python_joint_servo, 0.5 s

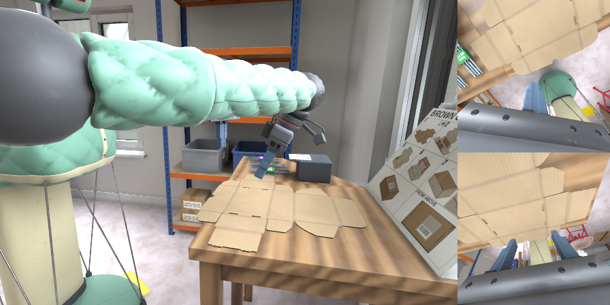R joints 88 30 -90 94 110 -100 65, 737 -53 919, -42 0 -91, 0 -100 0, 70. L joints 91 41 -88 127 91 -92 47, 591 80 950, 0 0 -100, -62 -78 0, 0. Torso joints 589. Base. Camera 802 -664 1110, -24 94 -24, 97 25 1
right.servo_j([1.539, 0.529, -1.569, 1.634, 1.927, -1.745, 1.137])
right.gripper.move(0.070)
left.servo_j([1.582, 0.723, -1.528, 2.209, 1.597, -1.609, 0.818])
left.gripper.move(0.000)
torso.move(0.589)
base.move(0.000, 0.000, 0.000)

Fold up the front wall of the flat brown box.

right.servo_j([1.494, 0.520, -1.583, 1.617, 1.884, -1.715, 1.118])
left.servo_j([1.544, 0.671, -1.536, 2.221, 1.551, -1.590, 0.408])
